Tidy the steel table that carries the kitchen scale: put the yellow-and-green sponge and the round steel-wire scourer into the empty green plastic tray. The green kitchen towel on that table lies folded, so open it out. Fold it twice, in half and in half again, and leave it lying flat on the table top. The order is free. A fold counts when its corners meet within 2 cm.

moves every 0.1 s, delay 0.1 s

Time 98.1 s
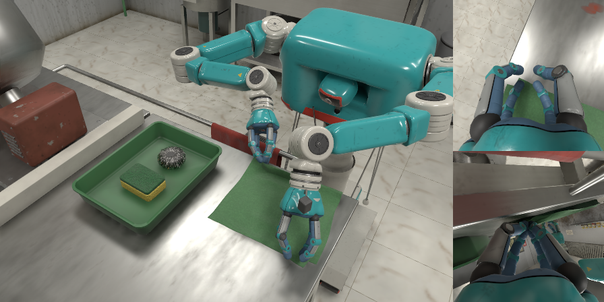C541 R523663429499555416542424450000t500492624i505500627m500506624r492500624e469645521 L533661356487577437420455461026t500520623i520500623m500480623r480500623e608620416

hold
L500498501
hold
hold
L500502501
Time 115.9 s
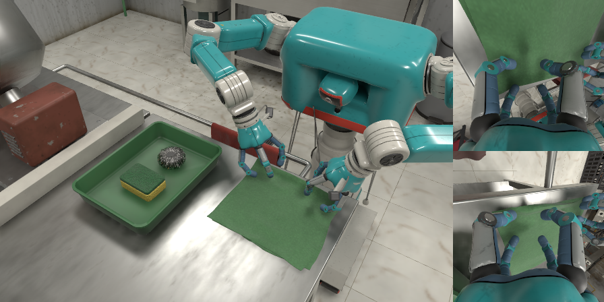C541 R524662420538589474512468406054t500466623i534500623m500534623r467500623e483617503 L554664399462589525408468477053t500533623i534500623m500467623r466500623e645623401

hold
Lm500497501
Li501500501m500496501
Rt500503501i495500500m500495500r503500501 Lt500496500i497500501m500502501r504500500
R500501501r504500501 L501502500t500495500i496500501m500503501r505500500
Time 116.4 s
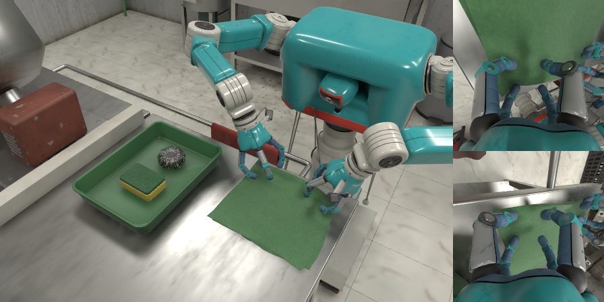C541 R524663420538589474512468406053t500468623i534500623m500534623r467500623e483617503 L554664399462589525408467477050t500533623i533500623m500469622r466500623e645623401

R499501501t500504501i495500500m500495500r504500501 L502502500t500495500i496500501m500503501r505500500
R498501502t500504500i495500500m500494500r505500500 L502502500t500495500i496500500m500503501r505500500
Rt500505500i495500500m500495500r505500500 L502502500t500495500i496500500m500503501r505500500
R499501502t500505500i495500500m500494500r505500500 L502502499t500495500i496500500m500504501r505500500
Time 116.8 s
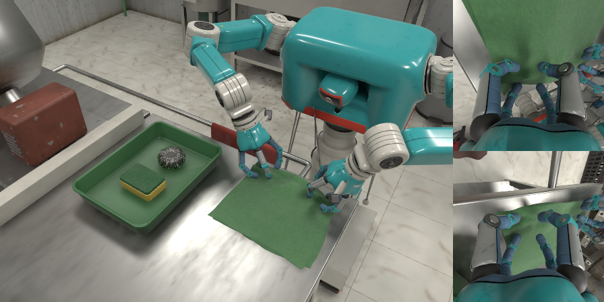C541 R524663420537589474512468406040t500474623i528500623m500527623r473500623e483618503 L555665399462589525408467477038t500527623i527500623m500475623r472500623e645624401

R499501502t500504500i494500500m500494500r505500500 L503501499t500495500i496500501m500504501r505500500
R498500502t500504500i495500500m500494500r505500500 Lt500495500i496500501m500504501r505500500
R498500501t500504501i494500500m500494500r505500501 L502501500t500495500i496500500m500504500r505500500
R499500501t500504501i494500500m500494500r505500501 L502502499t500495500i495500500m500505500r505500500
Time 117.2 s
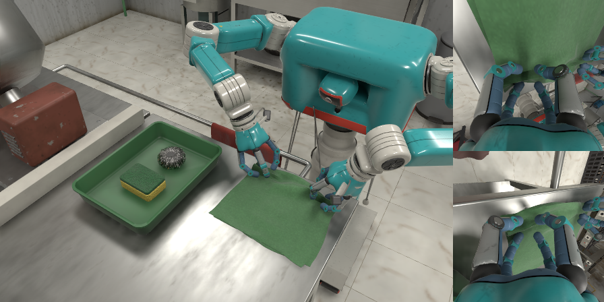C541 R523664421537589474512468406028t500480623i522500623m500521623r479500623e482618504 L555665398462589525408467477026t500521623i521500623m500481623r477500623e646624401

R499500502t500504501i494500500m500494500r505500500 L503501499t500495500i495500500m500504500r505500500
R499500502t500505500i494500500m500494500r506500500 L503501499t500495500m500504501r505500500
R499500501t500505500i494500500m500494500r506500500 Lt500495500i496500501m500504501r505500500
R499500501t500505500i494500500m500494500r506500500 L502501499t500495500i496500501m500504501r505500500
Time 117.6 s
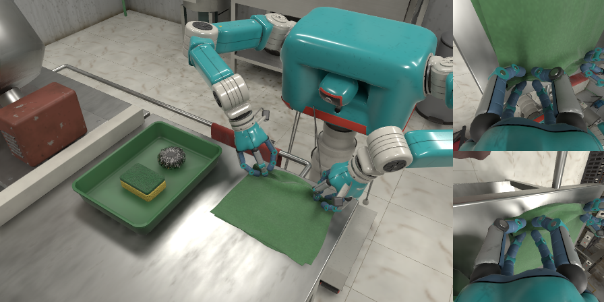C541 R522664421538589474512468406015t500486623i516500624m500514624r485500624e482618504 L556666398462589525408467477014t500515623i515500623m500487623r483500623e647624401

R498500502t500505500i494500499m500494499r506500499 L503501499t500495500i496500500m500505500r505500500
R498500502t500505500i494500499m500493499r506500499 Lt500495500i495500500m500505500r506500500
Rt500505500i494500500m500494500r506500500 L502501500t500495500i495500500m500505500r506500500
R499500501t500506500i494500500m500494500 L502502499t500494500m500506500r506500500
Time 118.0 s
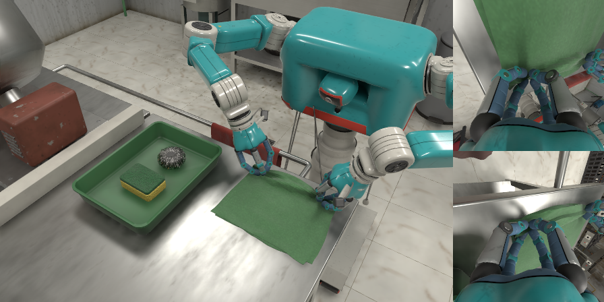C541 R521664422538589474512468406005t500491624i510500624m500509624r490500624e481618505 L557666397462589525408467477006t500510624i512500624m500491624r488500624e647624401

R499501502t500501499i493500499m500491501r508500500 L503503499t500493499i493500499m500502499r507500499
Ri490500500m500490499r503500498 Lt500496499i498500499r508500499
Ri489500499m500489498 Lt500497498r510500500
Rt500508496i484500495m500487493r512500494 Lt500494497i495500498m500504498r511500499
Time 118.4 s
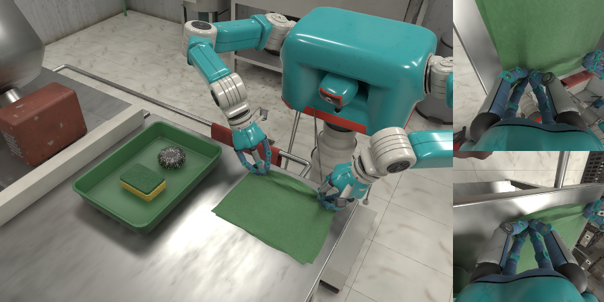C541 R521664422538589474512467406005t500490624i509500628m500509628r491500626e481618505 L557666397461589525409467477005t500509625i511500625m500491624r490500626e648624401

Rt500516491i476500482m500473483r524500486 Lt500486492i483500491m500516491r518500488
Rt500523486i467500470m500463471r534500476 Lt500478487i473500482m500527482r528500477
Rt500525483i464500466m500459467r536500471 Lt500473481i466500473m500533473r534500467
Ri464500468m500461468 Li467500474r532500471
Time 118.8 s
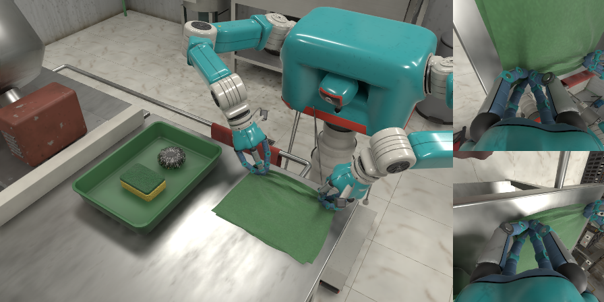C541 R521664422538589474512467406002t500491624i508500626m500506627r492500625e481618505 L557666397462589525409467477002t500507624i510500624m500492624r493500625e648624401

Lt500475482
hold
Lr531500473
R499498500 L501499499
R497487497499500502500 L499488496498500501500
R495474494497500503500e504486501 L497474493496499502500
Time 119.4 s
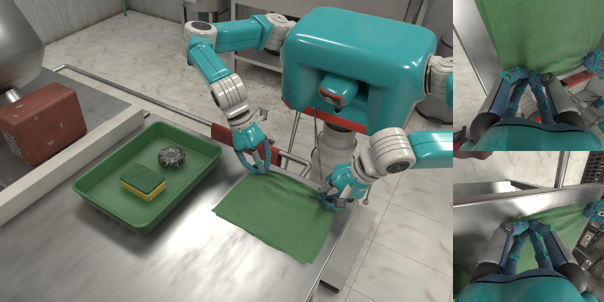C541 R521664422538589474512468406001t500491624i508500626m500506627r492500625e481618505 L557666397462589525408467477001t500506624i509500624m500492624r494500624e648624401

R494461493495499503500e506479501 L497461491495499503500
R493455492494499504500 L496456491494499504500m500533474
R492453489493500505500 L494454488493500505500
R490455487491500506500i465500469 L492455486491500505500
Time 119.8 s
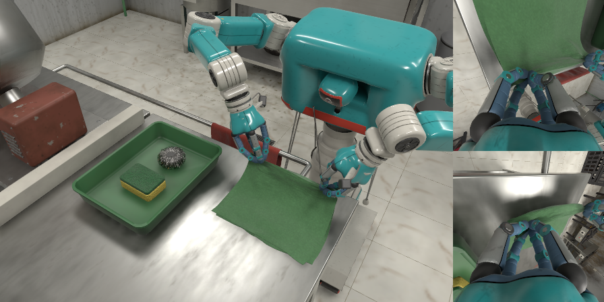C541 R519649418533589468515461409001t500491624i508500626m500506627r492500625e483611505 L554650393457588518411461479001t500506624i509500624m500492624r494500624e646618402

R487457484489500507500 L490456483489499506500
R485459482488500509500 L489459481488499508500
R485461479487500510500 L488461478486500509500
R484462477485500510500e511485498 L486462476485500510500
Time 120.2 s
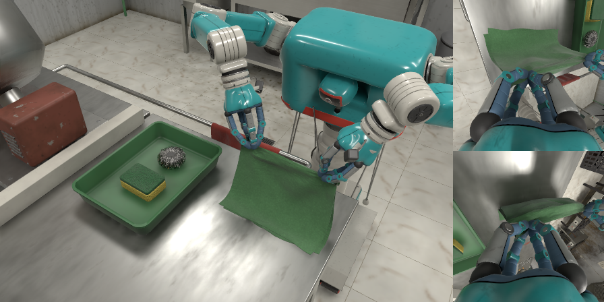C541 R513631410524585454520449416001t500491624i508500626m500506627r493500625e487605504 L549633386448585504415449486001t500506624i509500624m500492624r494500624e643611404

R482466477484500510500i465500470 L485465475484499510500
R482469478484501511500 L485470475484499510500
R484477480486501510500 L487477479486500509500
R488484485490500507500 L491484484490500507500
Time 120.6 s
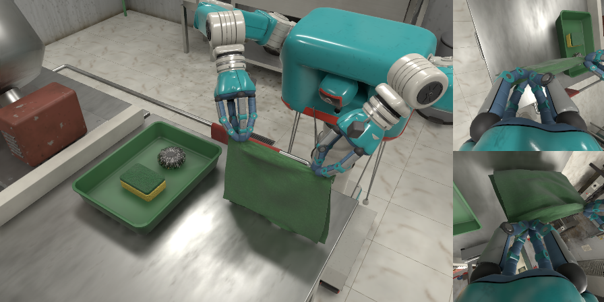C541 R506619400512576436528436429001t500492624i508500626m500506627r493500625e491600502 L542620375437576487423436498001t500506624i509500624m500491624r494500623e639607406

R493491493494500504500 L496490490494499504500
R497495499
hold
hold
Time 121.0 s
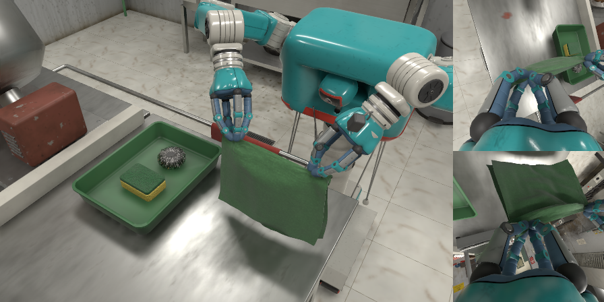C541 R504616396509572431531432433001t500492624i508500626m500506627r493500625e492600502 L540618372433572482427432503001t500506624i509500623m500491624r494500623e638606406

hold
hold
hold
hold
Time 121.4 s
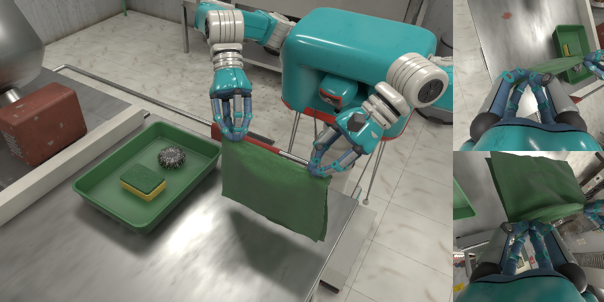C541 R504616396509572431531432433001t500492624i508500626m500506627r493500625e492600502 L540618372433572481427432503001t500506624i509500623m500491624r494500623e638606406

hold
hold
hold
hold
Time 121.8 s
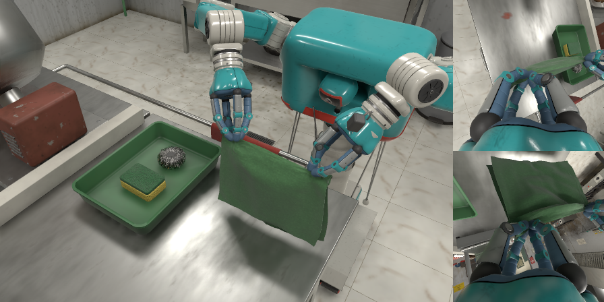C541 R504616396509572431531432433001t500492624i508500626m500506627r493500625e492600502 L540618372433572481427432503001t500506624i509500623m500491624r494500623e638606406

hold
hold
hold
hold
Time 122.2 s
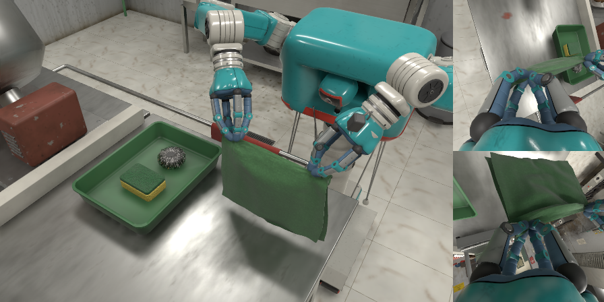C541 R504616396509572431531432433001t500492624i508500626m500506627r493500625e492600502 L540618372433572481427432503001t500506624i509500623m500491624r494500623e638606406

hold
hold
hold
hold
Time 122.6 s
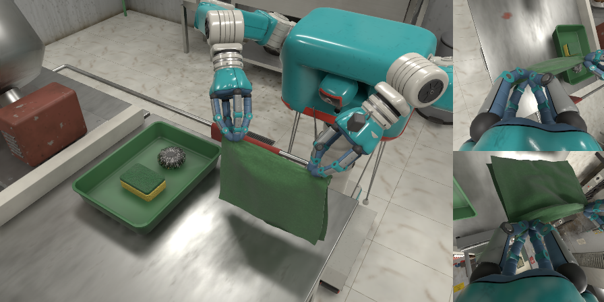C541 R504616396509572431531432433001t500492624i508500626m500506627r493500625e492600502 L540618372433572481427432503001t500506624i509500623m500491624r494500623e638606406

hold
hold
hold
hold
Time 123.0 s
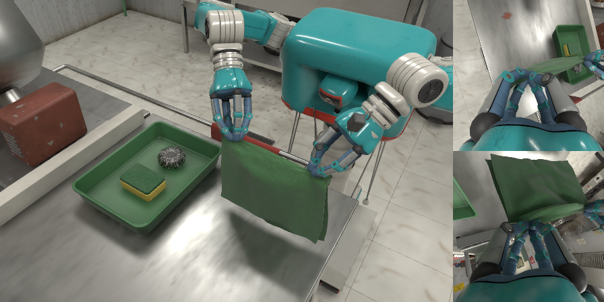C541 R504616396509572431531432433001t500492624i508500626m500506627r493500625e492600502 L540618372433572481427432503001t500506624i509500623m500491624r494500623e638606406

hold
hold
R492499493497500502500 L496499491497500502500
R485500484495500504500 L489500483494500503500
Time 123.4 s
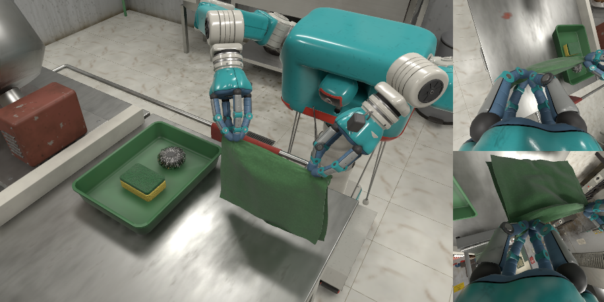C541 R504616396509572431531432434001t500492624i508500626m500506627r493500625e492600502 L539618372433572481427432503001t500505624i509500623m500491624r494500623e638606406

R481502479493501505500 L484502477493499504500
R481503480493501505500 L484504477493499505500
R486510487495500503500 L489511484495500503500
R491519494 L495520491
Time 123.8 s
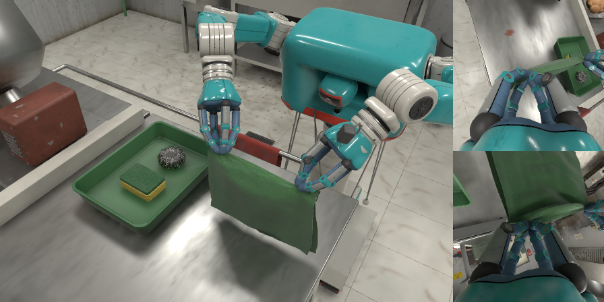C541 R496618387504566425536429440001t500492624i508500625m500506627r493500625e495604497 L532620363428565475431428510000t500505624i509500624m500491624r495500623e632609407

R498525504501500499500e488508505 L502525501501499499500
R505525512504501497500 L508526509504499497500
R510523518506501496500 L513523515505499496500
R512523521507500496500 L515523519506500496500
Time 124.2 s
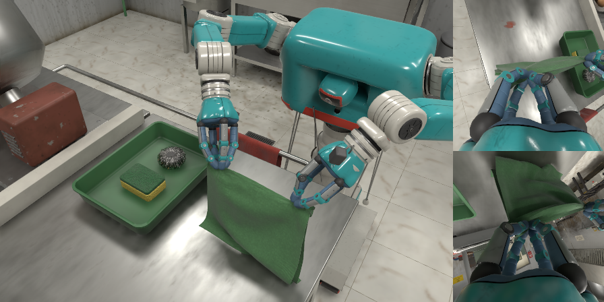C541 R497629389506568427534429438001t500492624i508500625m500506627r493500625e491607499 L533631365430568477429430507000t500505624i509500624m500491624r495500623e633614405

R512524523507500496500 L516524520507500496500
R513523523507500496500 L516524520507500495500e517502496
R513523523507500495500 L516523520507500495500e516501497
R513523523507500495500e490502510 L516522520507499495500e514504496
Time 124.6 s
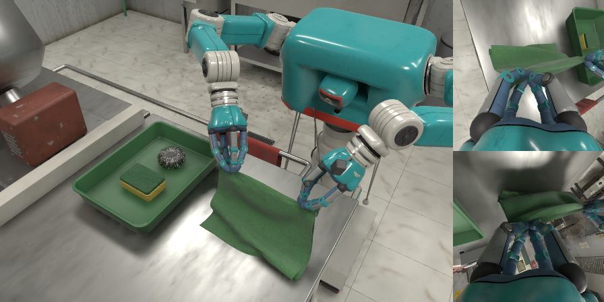C541 R503640398511574434530434431001t500492624i508500625m500506627r493500625e485609504 L539641374435574484425434501000t500505624i509500624m500491624r495500623e641616403

R513522523508500495500e492500508 L516523520508499494500
R514520524509500495500 L516521521509500494500
R514521525510500494500 L517521522509500494500r529500475
R514520524510500493500 L517521523510500493500
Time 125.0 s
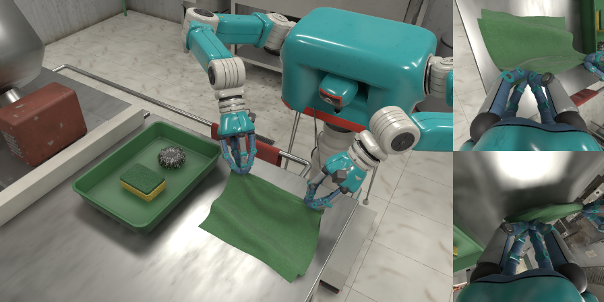C541 R509650408517580443525440424001t500492624i508500625m500506627r493500625e482610507 L545651383441580493420440493000t500505624i509500624m500491624r495500623e646618402

R515519525510500493500 L518520523510500493500
R515518525510500494500 L517519522510500493500
R513516522509500494500 L516517520509500494500
R510513518508500495500 L513514517507500495500
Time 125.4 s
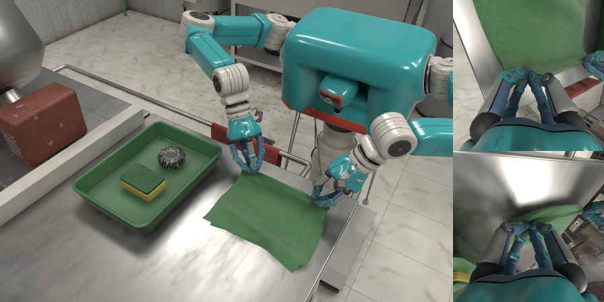C541 R516659417525586454520450416001t500492624i508500625m500506627r492500625e479613510 L551660393448585505415449485000t500505624i509500624m500491624r495500623e650621401

R506507511 L508507509504500497500
hold
L503499500
L502499500500499499500
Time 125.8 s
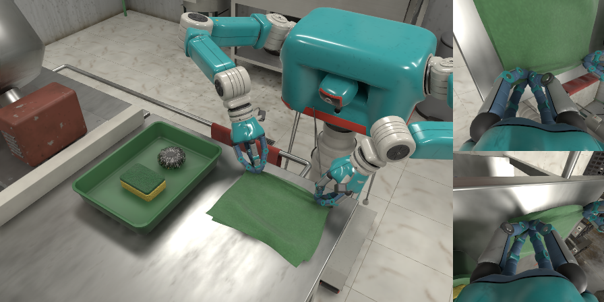C541 R518662421528587459518453413001t500492624i508500625m500506627r492500625e478614511 L554663396451587510413453483000t500505624i509500624m500491624r495500623e652622401

hold
hold
hold
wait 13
R496489496498501502500e503491500 L498489494497500502500
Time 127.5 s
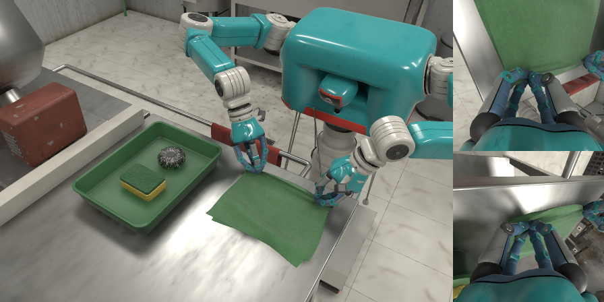C541 R518662421528587459518454413000t500492624i508500625m500506627r492500625e478615511 L554664397452587510413454483000t500505624i509500624m500491624r495500623e651622401

R492479490495501504500 L494478488494500504500
R489469485492500505500 L491469483492500505500
R486466482491500506500 L490466481491500505500
R485464480490500507500 L488464479490500506500
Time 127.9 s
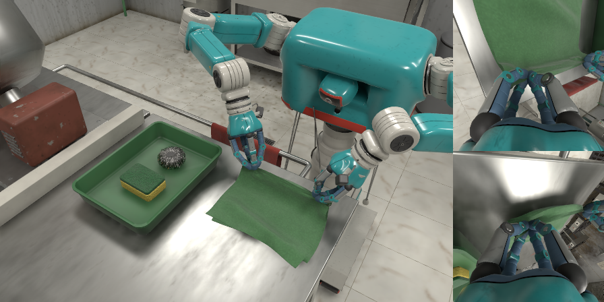C541 R515653416523585452520448417001t500492624i508500625m500506627r492500625e479611510 L550655391447585503416447487000t500505624i509500624m500491624r495500623e650620401

R485464480490500507500 L488464478489499507500
R485466480490500507500 L488466478490499506500
R485467480490500507500 L488468478490500506500
R485469479491501506500e510491494 L488468478490500506500
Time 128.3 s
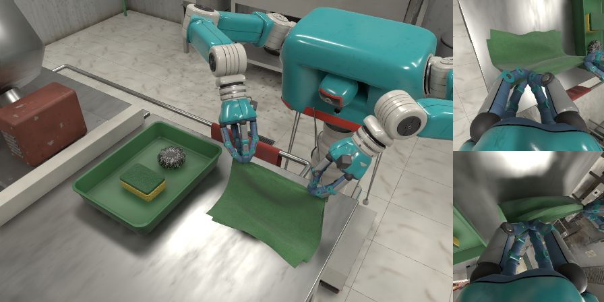C541 R508639407515579441526439425001t500492624i508500625m500506627r492500625e482607508 L544641382439579491421439495000t500505624i509500624m500491624r495500623e646615402

R485469479491501506500e511491493 L488469478491499506500
R485470479491500506500 L488469477491499506500
R484470479491500506500 L488471478491500505500
R485475481492500506500 L489475480492500505500
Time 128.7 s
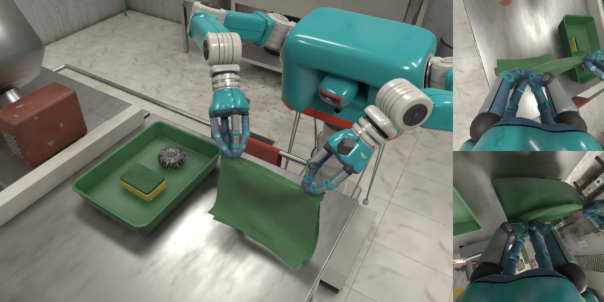C541 R502627397509572431531432433001t500492624i508500625m500506627r492500625e487604505 L538629373433572481427432503000t500505624i509500624m500491624r495500623e641612404

R487478483493501505500 L490478481493499505500
R488480484494501504500 L491480482494499504500
R488481485494500504500 L491481482494499503500
R488483486494500504500 L491483483494500503500
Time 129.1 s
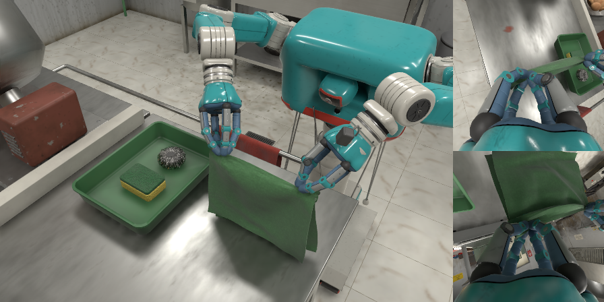C541 R497619389505566425535429439001t500492624i508500625m500506627r492500625e492604500 L533621365429566475431428509000t500505624i509500624m500491624r495500623e634610406

R489485487495501503500 L493485486495500503500
R493489493497501502500 L497490491
L501495496499499501500
hold
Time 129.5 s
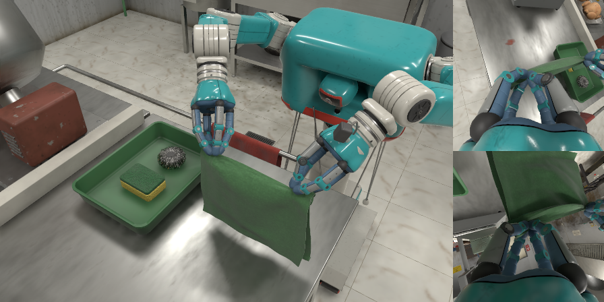C541 R494615385503562422538427443001t500492624i508500625m500506627r492500625e497605495 L530617360427562472433427513000t500505624i509500624m500491624r495500623e628609408

R499498501
hold
hold
hold
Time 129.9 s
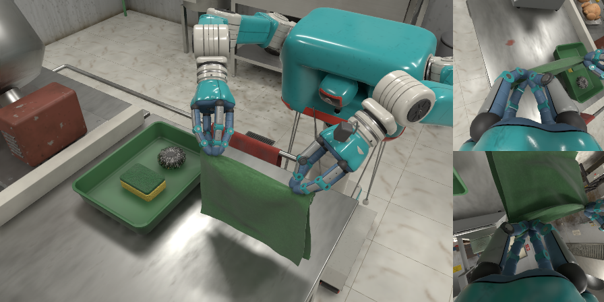C541 R494615385502562421538427443000t500492624i508500625m500506627r492500625e497605495 L530617360426562472433427513000t500505624i509500624m500491624r495500623e628609408

hold
hold
hold
hold
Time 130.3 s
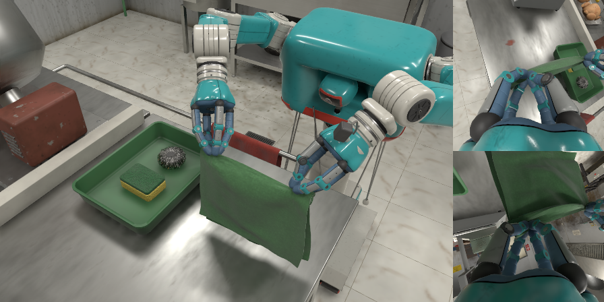C541 R494615385502562421538427443000t500492624i508500625m500506627r492500625e497605495 L530617360426562472433427513000t500505624i509500624m500491624r495500623e628609408

hold
hold
hold
hold
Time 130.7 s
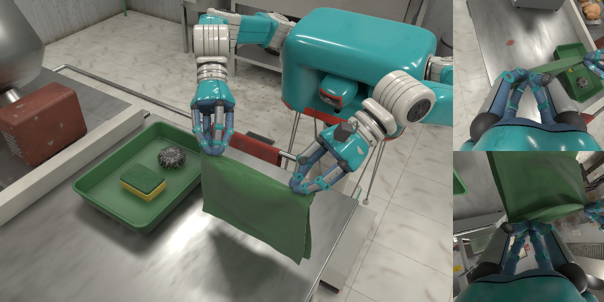C541 R494615385502562421538427443000t500492624i508500625m500506627r492500625e497605495 L530617360426562472433427513000t500505624i509500624m500491624r495500623e628609408

hold
hold
hold
hold
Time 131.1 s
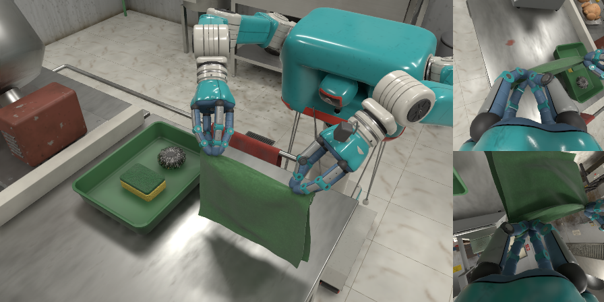C541 R494615385502562421538427443000t500492624i508500625m500506627r492500625e497605495 L530617360426562472433427513000t500505624i509500624m500491624r495500623e628609408

hold
L502498499
hold
hold
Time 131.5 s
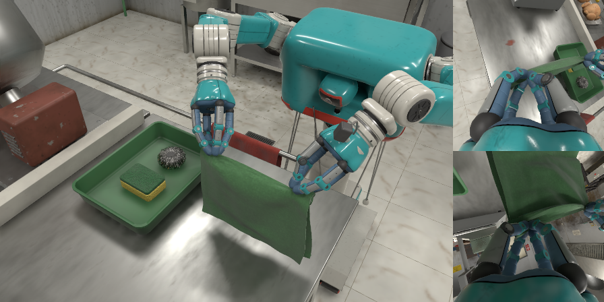C541 R494615385502562421538427443000t500492624i508500625m500506627r492500625e497605495 L530617360426562472433427513000t500505624i509500624m500491624r495500623e628609408

hold
hold
hold
hold
